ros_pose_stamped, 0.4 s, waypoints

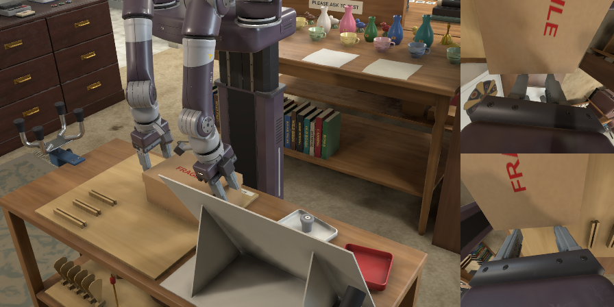R 394 76 95, -17 -8 -98, 98 -7 -17, 64. L 402 326 96, -31 9 -95, -95 5 31, 36. Base. Camera 1219 1000 796, -68 -55 -49, -61 79 -5
right_pose: {position: {x: 0.3942, y: 0.0760, z: 0.0955}, orientation: {x: -0.725, y: -0.682, z: 0.092, w: 0.029}}
right_gripper: {position: 0.0637}
left_pose: {position: {x: 0.4025, y: 0.3255, z: 0.0957}, orientation: {x: 0.674, y: -0.721, z: -0.140, w: 0.082}}
left_gripper: {position: 0.0360}
base: {forward: 0.0000, left: 0.0000, turn_left: 0.000}

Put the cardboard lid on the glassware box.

right_pose: {position: {x: 0.3951, y: 0.0716, z: 0.1035}, orientation: {x: -0.722, y: -0.685, z: 0.092, w: 0.034}}
right_gripper: {position: 0.0638}
left_pose: {position: {x: 0.4032, y: 0.3311, z: 0.1037}, orientation: {x: 0.672, y: -0.722, z: -0.143, w: 0.087}}
left_gripper: {position: 0.0361}
base: {forward: 0.0002, left: 0.0000, turn_left: -0.001}
